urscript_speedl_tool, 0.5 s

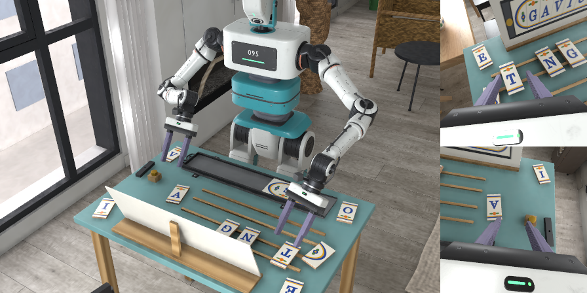R -232 1082 1653, -30 83 -48, -84 0 54, 70. L 175 1099 1215, -45 79 -41, -67 0 74, 70. Base. Camera 1168, -2 52 85, 100 4 0

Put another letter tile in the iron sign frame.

speedl(in_tool([0.000, 0.000, 0.000, 0.00, 0.00, 0.00]), a=5) # right
rq_move(115) # right
speedl(in_tool([0.026, -0.020, 0.028, 0.25, 0.03, -0.33]), a=5) # left
rq_move(115) # left
set_base([0.000, 0.000, 0.000])
